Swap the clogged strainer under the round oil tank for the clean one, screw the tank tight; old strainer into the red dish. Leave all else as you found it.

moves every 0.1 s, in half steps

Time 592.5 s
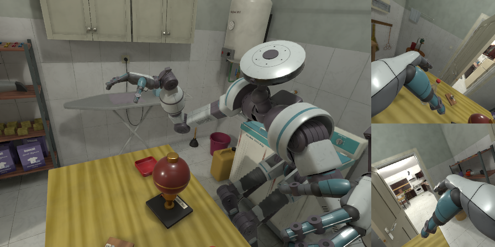C528 R436581475459538417410468530119t521486652i530630654m506630655e509665572 L559580322418550527536509593119t521513652i530370654m506370654e657663331

hold
R500496500 L500496500
R500486500e500498485 L502488499e504488501
R502474499e502490477 L502476499e507476502
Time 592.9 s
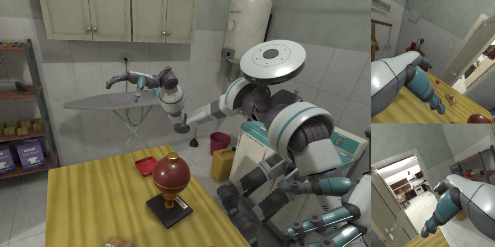C528 R435580475459538417410468530119t521486652i530630654m506630655e509664571 L559579322418550527536509593119t521513652i530370654m506370654e658662331

R502462501e505480474 L502464501e509464502
R502454501e504470478 L502456501e508454498
R500446500e500462477 L501446502e507446494
R500442500e496456478 L500442500e504442491
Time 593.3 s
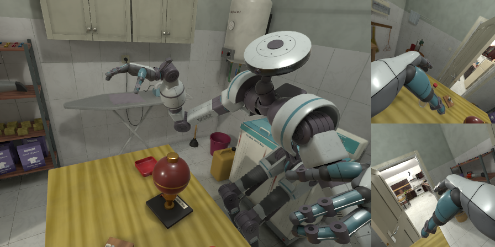C528 R436569475459538417410467530119t521486652i530630654m506630655e509658566 L560568322418550527536509593119t521513652i530370654m506370654e659653330

R500446500501500502500e498458480 L500446500e502446493
R500452500e502460485 L500452500501500502500e503454497
R500456500e501462487 L500454500e502458499
R500458500e501462489 L500458500e502458499
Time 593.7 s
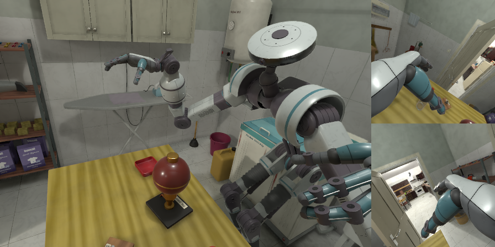C528 R436559475459538417410467530119t521486652i530630654m506630655e509650562 L560559322417550527536509593119t521513652i530370654m506370654e659642329

R500456500e501462487 L500458500e501456498
R500458500e503462489 L500460500e499458498
R500456500e501460489 L500456500e499458498
R500456500e501460489 L500456500e499456498
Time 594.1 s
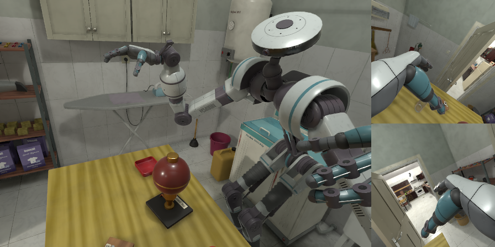C528 R436549475459538417410467530119t521486652i530630654m506630655e509642560 L560549322417549527536509593119t521513652i530370654m506370654e660633328

R500458500e503462489 L500458500e500458500
R500460500e505462490 L500460500e498460501
R500456500e505460488 L500456500e498458501
R500454500e505458488 L500454500e498456501
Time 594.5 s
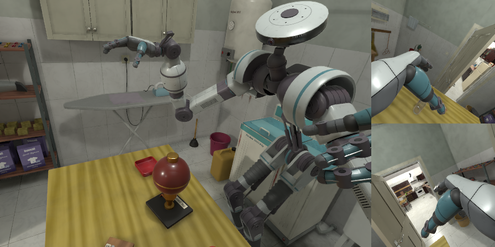C528 R436541475459538417410467530119t521486652i530630654m506630655e509634558 L560542322417549527536509593119t521513652i530370654m506370654e659624328

R500456500e507458488 L500456500e500456500
R500458500e509462487 L500458500e501458502
R500460500e510462485 L500458500e499458504
R498470501e519468486 L498468501e498466509
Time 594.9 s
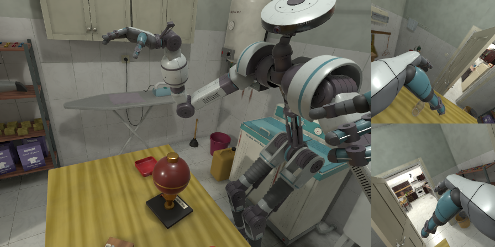C528 R436532475459538417410467529119t521486652i530630654m506630655e511625555 L560532322417549527536509593119t521513652i530370654m506370654e659615328

R498484499e521478488 L498480499499500498500e499478513
R498496499499502498500e515492487 L498492499e500488508
R498502499e505502488 L498500501
Re498502494
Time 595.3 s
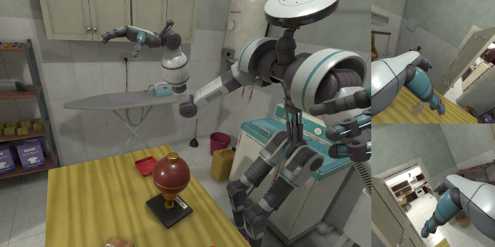C528 R436531475458538418410468530119t521486652i530630654m506630655e515623553 L559531322418550527536509593119t521513652i530370654m506370654e659613331

hold
hold
hold
Lt500502499i500497498m500499499
Lt500511496i500489495m500492496
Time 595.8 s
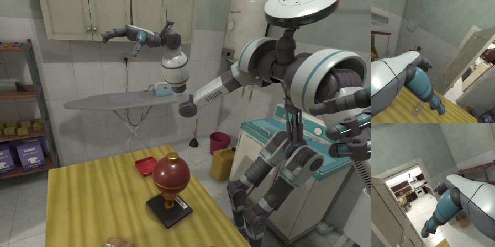C528 R435531475458538418410468530119t521486652i530630654m506630655e514623552 L559530322418550527536509593119t521514652i530370653m506370654e659613330

R500500500 Lt499520489i500480488m500487491
Lt501525484i500476483m500477484
Lt500520484i500482485m500477482
Lt501511489i500491491m500484487
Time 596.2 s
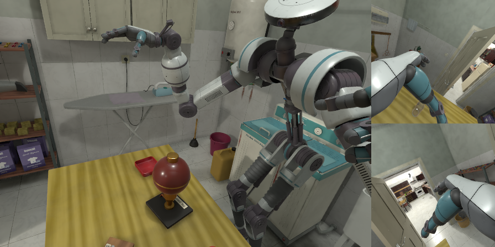C528 R435531475458538418410468530119t521486652i530630654m506630655e515623553 L559530322418550527536509593119t522540637i530346637m506347639e659613330

Lt499505493i500494493m500492492
Lt497502497
Lt500501498m500499499
Ri499500500m500497500
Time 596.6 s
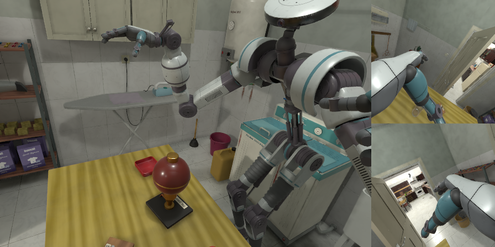C528 R435531475458538418410468530119t521486652i530630654m506630655e514623553 L559530322418550527536509593119t520544630i530340631m506340631e659613330

Ri497500500m500476497
Ri494500500m501442479
Ri493500499m502432450
Rm502453445
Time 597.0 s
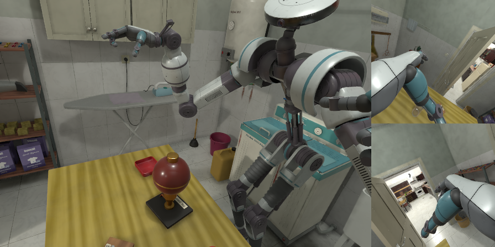C528 R435531475458538418410468530094t521486652i524628653m507572632e514623552 L559530322418550527536509593119t522545630i530340630m506340631e659613330

Rm502482462
hold
Rm500499495
Ri499499500m500500498 Lt500499501i500501501m500501501
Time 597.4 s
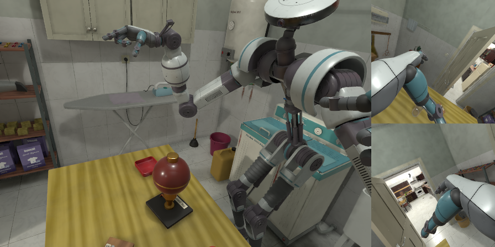C528 R435531475458538418410468530084t521486652i522626654m509554595e514623552 L559530322418550527536509593119t522545630i530340630m506340631e659613330

R503506497501498498500t500504501i499496500 L497502503493504498500t500495503i500505504m500504504
R510514491t500507501i500493500 L492504509484510496500t500493508i500508508m500508508
R515524487503496495500t500510501i500493499 L485508515474516495500t500490510i500510510m500510510
R520530484504496493500t500510501i500493499 L479510521467522495500t500488509i500511509m500511509
